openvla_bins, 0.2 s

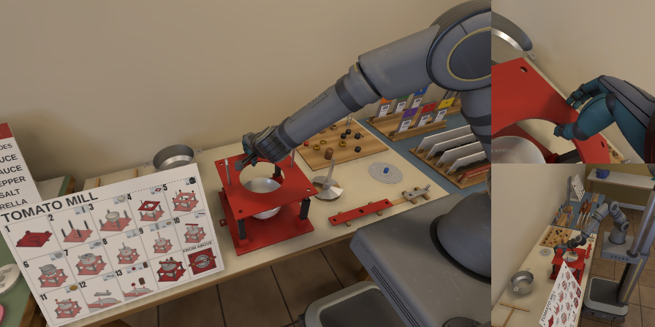R 14 -24 698, -1 53 85, -31 -81 50, 37, tips 12 11 105, 19 59 106, 4 62 105. Base. Camera 1409, -6 -73 -68

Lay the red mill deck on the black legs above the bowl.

128 130 130 127 129 127 69 128 128 128 128 128 128 128 128 128 128 128 128
